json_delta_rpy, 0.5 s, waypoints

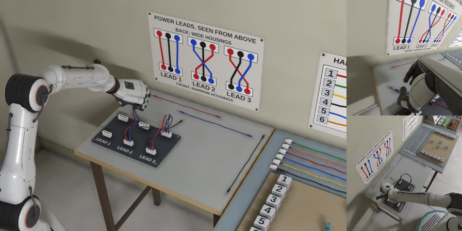R 706 335 830, 15 31 -94, 90 -44 0, 5, tips 24 48 155, 25 86 157, 9 62 105, -14 57 94, -30 56 85. Base. Camera -66 -1007 2030, 45 62 -64, 78 -62 -6

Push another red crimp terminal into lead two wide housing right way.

{"arm": {"position": {"x": 4.9, "y": 5.0, "z": -45.2}, "rotation": {"roll": 3.2, "pitch": -1.9, "yaw": 2.2}, "thumb": {"thumb_x": -0.1, "thumb_y": -0.5, "thumb_z": 0.0}, "index": {"index_x": -0.5, "index_y": 0.1, "index_z": -0.3}, "middle": {"middle_x": -0.1, "middle_y": 0.3, "middle_z": 0.4}, "ring": {"ring_x": -0.1, "ring_y": 0.4, "ring_z": -0.4}, "little": {"little_x": -0.4, "little_y": 0.2, "little_z": -0.4}}}
